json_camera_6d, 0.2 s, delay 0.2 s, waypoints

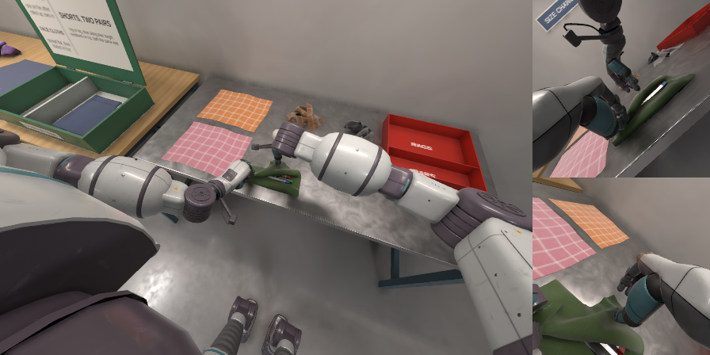R 49 -90 783, -1 52 86, 6 -85 52, 39, tips 21 28 153, 30 88 155, 6 88 154. L -76 -2 732, 15 8 99, -49 87 1, 0, tips 21 -56 150, 32 -64 153, 6 -65 153. Base. Head 24 57. Camera 670, 0 -54 -84
{"right": {"position": [0.049, -0.090, 0.783], "rotation": [-0.998, -0.059, 0.024, 0.063, -0.854, 0.516], "gripper": 0.039, "thumb": [0.021, 0.028, 0.153], "index": [0.030, 0.088, 0.155], "middle": [0.006, 0.088, 0.154]}, "left": {"position": [-0.076, -0.002, 0.732], "rotation": [0.856, 0.489, -0.168, -0.495, 0.869, 0.006], "gripper": 0.000, "thumb": [0.021, -0.056, 0.150], "index": [0.032, -0.064, 0.153], "middle": [0.006, -0.065, 0.153]}, "base": [0.000, 0.000, 0.000], "head": [0.421, 1.001]}

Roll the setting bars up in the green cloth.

{"right": {"position": [0.044, -0.079, 0.800], "rotation": [-0.998, -0.056, 0.030, 0.064, -0.855, 0.515], "gripper": 0.040, "thumb": [0.021, 0.028, 0.153], "index": [0.030, 0.088, 0.155], "middle": [0.006, 0.088, 0.154]}, "left": {"position": [-0.076, -0.002, 0.732], "rotation": [0.856, 0.487, -0.174, -0.495, 0.869, -0.002], "gripper": 0.000, "thumb": [0.025, -0.078, 0.140], "index": [0.029, -0.049, 0.145], "middle": [0.007, -0.058, 0.150]}, "base": [0.000, 0.000, 0.000], "head": [0.420, 1.001]}
